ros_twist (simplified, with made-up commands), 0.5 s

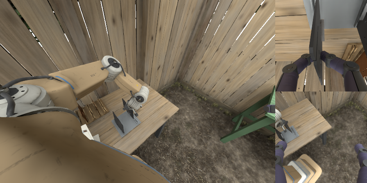R 363 -170 614, 49 47 -73, 62 -78 -8, 126, tips 0 -74 146, 0 74 147. L 375 361 156, 20 50 -85, -95 30 -5, 0, tips 0 4 145, 0 -9 146. Base. Head 36 46. Camera 82 47 772, 56 41 -72, 59 -81 0

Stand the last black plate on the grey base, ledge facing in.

right_twist: {linear: {x: 0.000, y: -0.001, z: 0.000}, angular: {x: 0.00, y: 0.00, z: 0.00}}
right_gripper: {position: 0.126}
right_thumb: {thumb_x: 0.000, thumb_y: 0.000, thumb_z: 0.000}
right_index: {index_x: 0.000, index_y: 0.000, index_z: 0.000}
left_twist: {linear: {x: 0.018, y: -0.064, z: -0.035}, angular: {x: 0.01, y: 0.00, z: 0.01}}
left_gripper: {position: 0.000}
left_thumb: {thumb_x: 0.000, thumb_y: 0.000, thumb_z: 0.000}
left_index: {index_x: 0.000, index_y: 0.000, index_z: 0.000}
cmd_vel: {linear: {x: 0.000, y: 0.000}, angular: {z: 0.000}}
head: {pan: 0.00, tilt: 0.00}
